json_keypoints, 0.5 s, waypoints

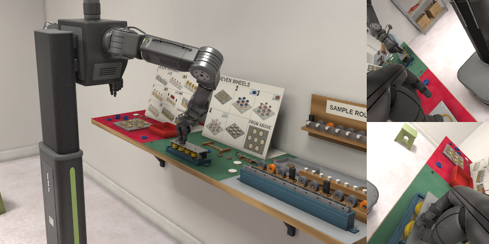R 347 -178 66, -1 -3 -100, 7 100 -3, 1, tips 12 31 104, 20 41 105, 5 47 105, -8 34 49, -18 34 44. L 312 358 180, 0 0 -100, 14 99 0, 18, tips 13 -18 104, 13 -61 106, 6 -37 62, -8 -34 55, -18 -33 50. Base. Camera -704 -1613 640, 57 78 -27, 81 -59 1
{"right": {"points": [347.7, -175.1, 185.5, 346.1, -188.6, 65.8, 347.6, -168.0, 65.3], "thumb": [11.9, 30.7, 103.7], "index": [20.3, 41.0, 105.2], "middle": [5.4, 47.0, 105.1], "ring": [-7.9, 33.6, 49.0], "little": [-17.8, 33.9, 44.4]}, "left": {"points": [312.3, 357.9, 300.3, 314.8, 376.7, 180.3, 309.4, 339.0, 180.3], "thumb": [12.7, -18.1, 104.3], "index": [12.6, -60.8, 105.6], "middle": [5.6, -36.8, 62.2], "ring": [-8.1, -33.7, 55.2], "little": [-17.6, -32.9, 50.2]}, "base": [0.0, 0.0, 0.000]}

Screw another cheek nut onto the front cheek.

{"right": {"points": [347.1, -177.1, 186.1, 338.4, -183.3, 66.2, 355.1, -172.3, 66.1], "thumb": [13.4, 38.9, 101.1], "index": [18.5, 36.0, 103.8], "middle": [4.9, 40.3, 102.9], "ring": [-8.6, 35.4, 47.5], "little": [-17.8, 34.8, 42.7]}, "left": {"points": [313.0, 356.5, 300.5, 315.6, 375.6, 180.5, 310.2, 338.2, 180.4], "thumb": [12.9, -17.9, 104.6], "index": [12.5, -60.5, 105.4], "middle": [5.6, -36.8, 62.4], "ring": [-8.1, -33.9, 54.4], "little": [-17.4, -32.9, 50.4]}}
